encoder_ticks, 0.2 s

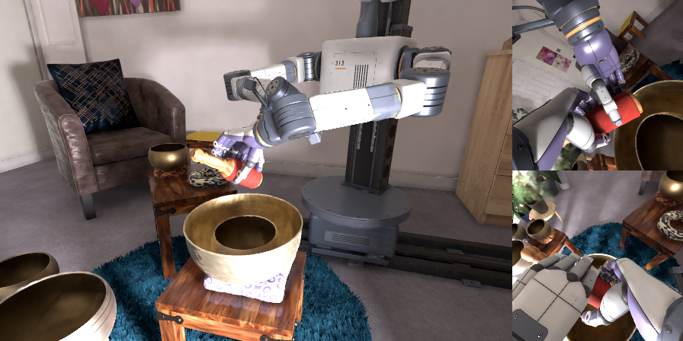R joints 80 13 -87 84 -134 88 -9, 661 7 537, 54 45 -71, 16 -88 -44, 77, tips 15 1 124, 21 92 125, 4 93 125, -13 93 122, -27 91 108. L joints 81 16 -87 43 -38 61 76, 698 3 549, 27 -40 -88, 29 90 -32, 45, tips 16 -16 124, 21 -76 125, 4 -75 125, -12 -68 122, -27 -71 109. Torso joints 279. Base. Camera 1132 498 781, -68 -65 -33, -69 72 -1
2955,2197,1054,3002,524,3053,1950,77,15,1,124,21,92,125,4,93,125,-13,93,122,-27,91,108,2966,2231,1064,2540,1613,2747,2916,45,16,-16,124,21,-76,125,4,-75,125,-12,-68,122,-27,-71,109,279,0,0,2048

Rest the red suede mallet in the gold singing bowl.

2967,2229,1063,3061,536,3082,1961,77,15,0,124,21,93,126,4,93,126,-13,93,122,-27,94,107,2967,2232,1063,2542,1612,2747,2918,30,19,-53,112,21,-53,119,4,-63,122,-12,-68,122,-27,-71,109,279,0,0,2048
